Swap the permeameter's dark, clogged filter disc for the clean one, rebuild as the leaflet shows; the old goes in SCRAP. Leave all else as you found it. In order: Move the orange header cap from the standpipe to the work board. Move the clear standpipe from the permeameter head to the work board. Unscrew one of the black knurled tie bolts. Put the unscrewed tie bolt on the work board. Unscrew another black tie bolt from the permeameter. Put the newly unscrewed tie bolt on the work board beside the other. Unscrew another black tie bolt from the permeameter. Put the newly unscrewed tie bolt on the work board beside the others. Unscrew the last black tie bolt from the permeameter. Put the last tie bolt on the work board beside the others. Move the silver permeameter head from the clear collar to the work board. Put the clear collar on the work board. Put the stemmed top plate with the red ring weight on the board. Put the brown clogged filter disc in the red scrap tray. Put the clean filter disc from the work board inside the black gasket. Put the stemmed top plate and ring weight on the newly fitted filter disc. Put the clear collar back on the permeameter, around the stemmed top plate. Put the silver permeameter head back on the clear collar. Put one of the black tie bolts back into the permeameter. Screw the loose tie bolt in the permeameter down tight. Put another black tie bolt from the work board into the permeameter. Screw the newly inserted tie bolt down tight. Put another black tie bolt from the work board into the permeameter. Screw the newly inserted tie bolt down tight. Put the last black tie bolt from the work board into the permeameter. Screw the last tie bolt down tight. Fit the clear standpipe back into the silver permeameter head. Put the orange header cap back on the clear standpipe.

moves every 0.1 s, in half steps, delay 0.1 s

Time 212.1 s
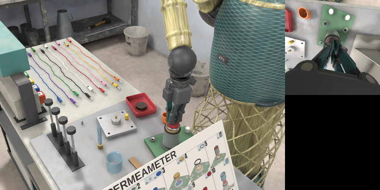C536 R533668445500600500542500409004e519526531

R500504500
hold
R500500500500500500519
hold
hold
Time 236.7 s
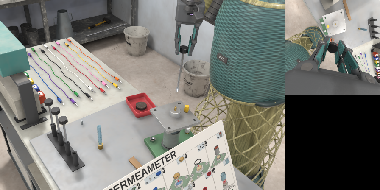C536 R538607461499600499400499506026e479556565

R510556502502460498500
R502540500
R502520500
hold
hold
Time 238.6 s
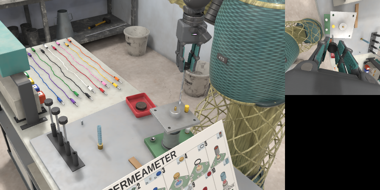C536 R540622461500600500402500482026e475566562

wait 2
R500522500e492518499
R500548500
R498568500
R498578500e485540493
R500584500e483548491
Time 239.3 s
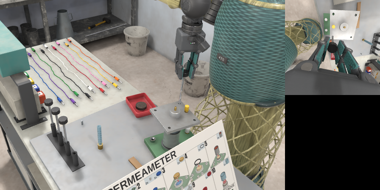C536 R540631461500600500402500482026e473571561

R500582498e486544489
R500572498e490536490
R500558500e491530494
R500542500
R500526500
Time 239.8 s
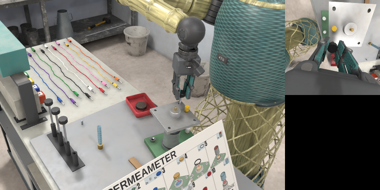C536 R540652461500600500402500482026e470582558

R500520500
R500516500
R500510500
hold
hold
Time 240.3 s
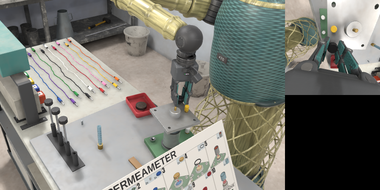C536 R539657461500600500402500482027e469584557

R504502499498542500500e502494500
R504502499498586500500e506482501
R504500499498600500500
R504500499498602500500e510470502
R504500499498604500500
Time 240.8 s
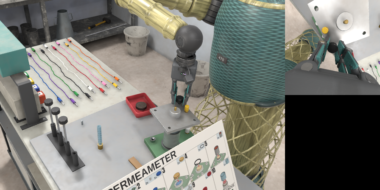C536 R539657461500600500405500532026e470580558

R504500499498604500500e510468500
R504500499498604500500e510472500
R504500499498604500500
R504500499498602500500e514466500
R504500499498602500500
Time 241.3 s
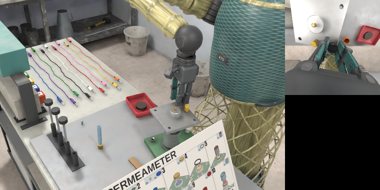C536 R539657461500600501474500596026e474571558

R504500499498604500500e516464499
R504500499498606500500
R504500499498606500500e521460498
R504502499498606502500e521460498
R504502499498608502500
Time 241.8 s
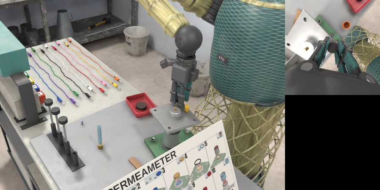C536 R539657461500600501566499575026e478561557

R504502499498608502500e529452497
R504502499498608502500
R502502498498608502500e536448492
R502502498498608502500
R502502498498606502500e542446489
